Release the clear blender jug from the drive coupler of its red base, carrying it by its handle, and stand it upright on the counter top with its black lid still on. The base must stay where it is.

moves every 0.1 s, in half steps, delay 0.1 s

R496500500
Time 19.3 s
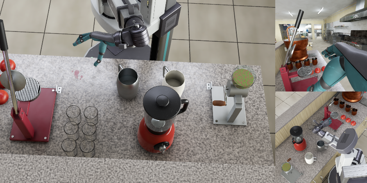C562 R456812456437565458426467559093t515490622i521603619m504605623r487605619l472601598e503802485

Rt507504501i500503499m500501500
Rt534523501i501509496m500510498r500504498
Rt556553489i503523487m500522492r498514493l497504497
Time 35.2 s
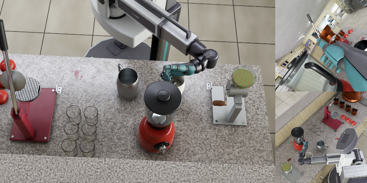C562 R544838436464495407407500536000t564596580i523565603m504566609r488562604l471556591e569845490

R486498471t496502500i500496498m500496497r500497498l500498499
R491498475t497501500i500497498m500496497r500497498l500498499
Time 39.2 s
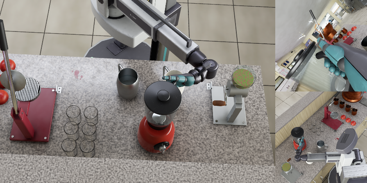C562 R542837423464494407407500536000t564596579i521537573m505535574r489536575l472541572e569844478

R498472501490500504500i501500498r500500498
R496470500490502504500m500500497
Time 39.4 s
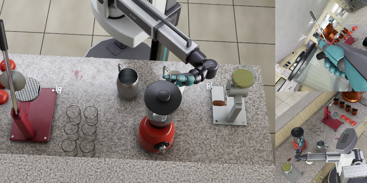C562 R543835423465491407407500536000t564596579i521536572m505535573r489536574l472541572e569843478

R496470500490502504500t497501500l500499499
R496470500490500504500t496502500i500500495m500500494r500499496l500499498
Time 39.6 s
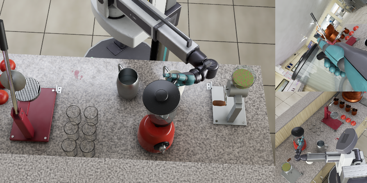C562 R543831423464487408407500536000t564596579i522537573m505535573r489536574l472541572e569842478

R496470500492500505500t495502499
R496474500493500504500t496502499m500500494r500499496l500499498
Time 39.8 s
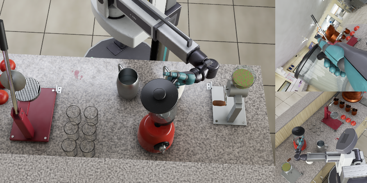C562 R543828423464483408407500536000t561597579i522537573m505534572r489535573l472540571e569841477

R497480499492500503500t496501499r500499496
Rt496501499m500500494r500500496
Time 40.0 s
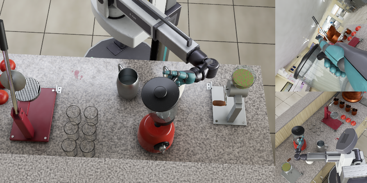C562 R543826423464481408407500536000t559598579i522536572m505533570r489534572l472540571e569840477

Rr500500496l500499498
R496496500t498501500m500500494r500500496
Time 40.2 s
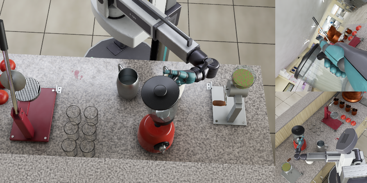C562 R543825423464479409407501536000t556599578i522536572m505532569r489533571l472539571e569840477

Rr500500496
R494494499499498503500m500500494r500500496l500499498
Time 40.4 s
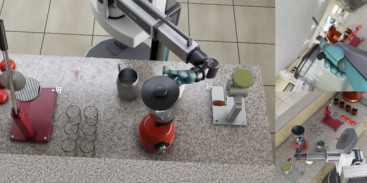C562 R543825423464479409407501536000t555599578i522536572m505531567r489533570l472539570e569840477

R489492497499496506500t499500500r500500496
R479490497499490506500m500501494r500500496
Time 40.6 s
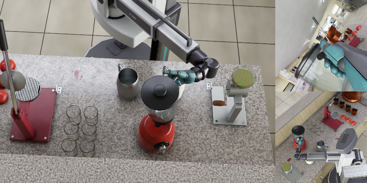C562 R543825423465479409407500536000t555600578i522536572m505530566r489532569l472538570e568840477

R467488492500484507500m500501494r500500496l500499498
R457482487498478508500r500500496
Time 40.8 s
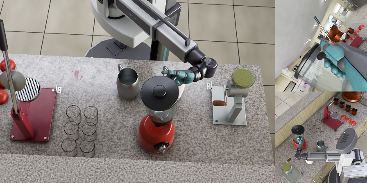C562 R540824422470479407405498531000t554600578i522536572m505529563r489531568l472538569e563840479

R444478483498472508500m500501495r500500496
R435476479499468510500m500501495r500500496l500500498
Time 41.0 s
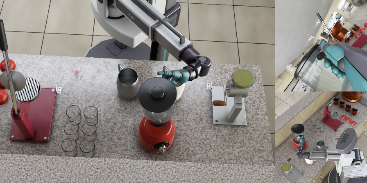C562 R537823421476478405403496525000t554600578i522536572m505529562r489531567l472537568e559840480

R430476478499464510500i500500495m500501495r500500496
R430474478499462506500m500501495r499500496l500500498
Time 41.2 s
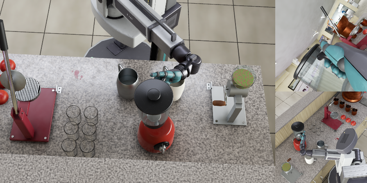C562 R531820418488478403401493513000t554600578i522536572m505529562r489530566l472537568e549839483

R429474481499462503500i500500495m500501495r499500496
R430476483499462503500m500501495r500500496
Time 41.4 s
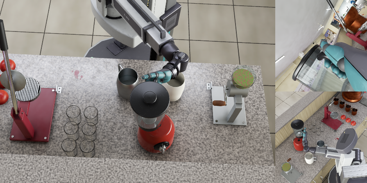C562 R523817415506478403400492496000t554600578i521536572m505528560r489529564l472536568e531837486

R431480484498462501500i500500495m500501495r500500496l500500498
R432480486500462500500m500501495r500500496
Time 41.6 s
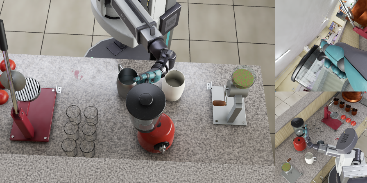C562 R518816413517478404402491485000t554600578i521536571m505528560r489529563l472536568e525836487

R430482487500462500500r500500496
R429484488500464500500i501500495r500501496l500500498
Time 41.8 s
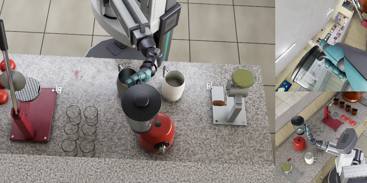C562 R511814412530478407405491471000t554600578i521535571m505528559r489528562l472536567e513835488

R428486491500464500500r500501496
R425488493500462500500r500501496
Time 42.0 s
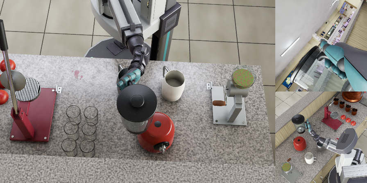C562 R503812410546479414411492455000t554600578i522535570m505528559r489528560l472536567e496833489

R422490500498462501500i500500495r500501496l500500498
R420492508500462500500r500501496
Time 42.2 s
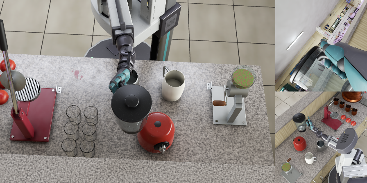C562 R498812410555479419417491446000t554600578i522535570m505528559r489527559l472536567e490833489

R419496518500462500500r500501496
R418498528499462498500r500501496l500500498
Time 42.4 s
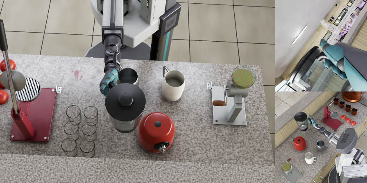C562 R490812410566479428425491434000t554600578i521535570m505528559r489527558l473536567e477833489

R418504539499464498500r499501496
R419512551499464498500r499501496
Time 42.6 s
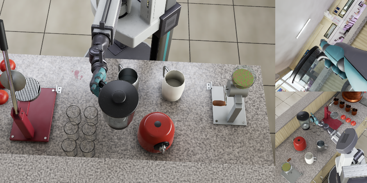C562 R480812415578479441438492422000t554600578i521535570m505528559r489526557l473535567e459833490

R423518562499464498500r500501496l500500498
R426522570499464498500r500501496
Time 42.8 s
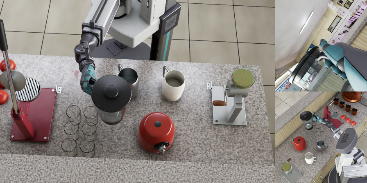C562 R473813419583479448446492416000t554600578i521535570m505528559r489526556l473535566e453834491

R429526575499468498500r500501496
R431530574499472498500r500501496l500500498
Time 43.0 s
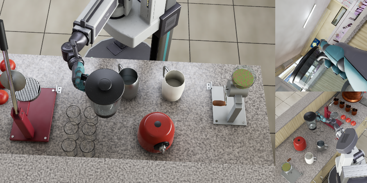C562 R465816427589479460457492410000t554600578i521535570m505528559r489526555l473535566e442836495

R431534574499476498500r500501496
R430538572497480499500i500500495r500501496
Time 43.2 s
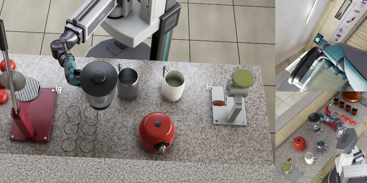C562 R458820436593479469467493406000t554600578i521535570m505528559r489526554l473535566e433839499

R431540571497484499500r500501496l500500498
R432542569499486498500r500501496
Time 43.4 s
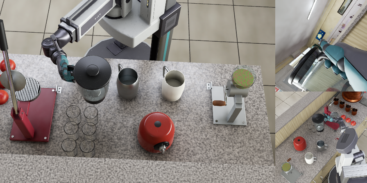C562 R451824444595479476473492404000t554600578i521535570m505528559r489525554l473535566e425843503

R432544569499488498500t502500500
R435548569499490498500t505498501r500501496l500500498
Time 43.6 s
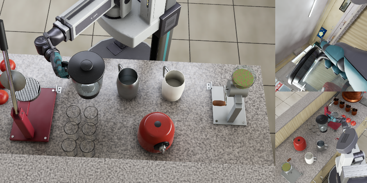C562 R441830454596479481479492403000t554600578i521534569m505528558r489525553l473534565e414849510

R439552569499492498500t507497501
R443558567499494498500t508496502i501500495
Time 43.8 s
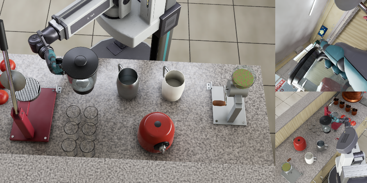C562 R436835459596479483481492402000t556599578i521534569m505528558r489525553l473534565e411851513

R452568563r500501496l500500498
R464576556499496498500
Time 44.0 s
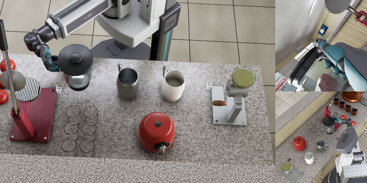C562 R430841467597479485483492402000t561597579i521534569m505528558r489525553l473534565e405856518

R478574540t501500500i500500495
R490570525l500500498
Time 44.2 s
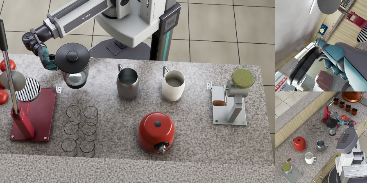C562 R426850473597479486484492402000t564595580i522534569m505528558r489525553l473534564e402863523

R499560513r500501496
R501548506500498500500
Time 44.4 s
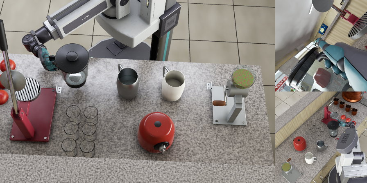C562 R425859477597479486484492402000t565595580i521534569m505527558r489525552l473534564e401872526

R500534504l500500498
R500526504
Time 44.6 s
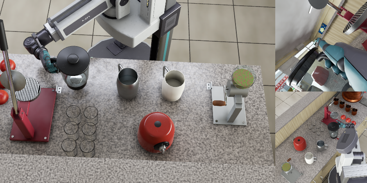C562 R425863477597479487485492402000t565595580i521534569m505527558r489525552l473533564e401874526

R501520502
R501516502l500500498
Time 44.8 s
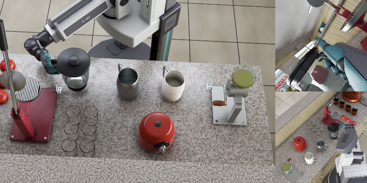C562 R425866478597479487485492401000t565595580i521534569m505527558r489525552l473533563e401877526

R501510502
R501508502l500500498
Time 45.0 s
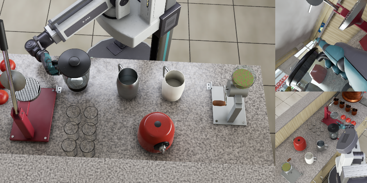C562 R426869478597479487485492401000t565595580i521534569m505527558r489525552l473533563e401879526

R500508500l500500498
R500508500i500500495
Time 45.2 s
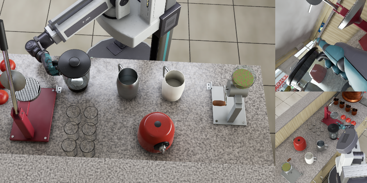C562 R426870478597479487485492401000t565595580i521534568m505527558r489525552l473533563e401879526

Rl500500498
Ri500500495r499501496
